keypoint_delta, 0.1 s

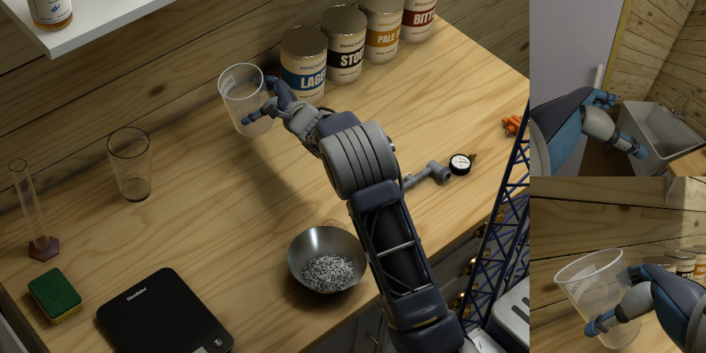R -16 1263 1275, -80 51 31, 23 -22 95, 81, tips 17 -14 102, 17 82 105, 4 81 105, -11 79 102. L 35 1079 253, -61 37 70, 76 4 65, 81, tips 13 10 103, 18 -89 104, 3 -89 105, -11 -90 102. Camera 2310, 1 76 65, 100 -1 0

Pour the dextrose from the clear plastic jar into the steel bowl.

R491526513483462538510491507t499527505i500483501m500485499r500497500 L500500500500500500500500500
